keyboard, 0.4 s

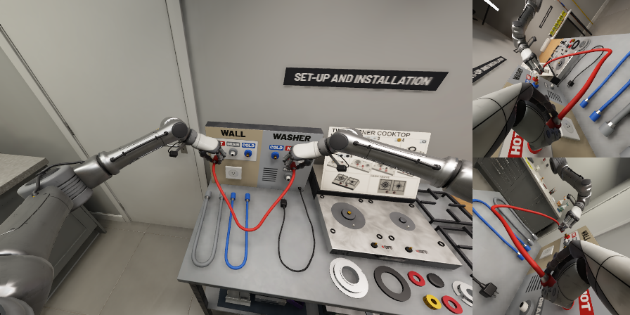R 240 492 554, -7 93 37, -98 -12 13, 19, tips 15 30 134, 26 65 135, 7 66 135, -11 47 60. L -92 492 597, 16 93 33, -99 12 12, 19, tips 15 -31 134, 26 -66 136, 8 -66 135, -11 -47 60. Base. Camera 1590, 0 63 78, 100 0 0

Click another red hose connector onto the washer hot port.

R> r3 w13 i1 x15 L> d3 r2 w13 x14
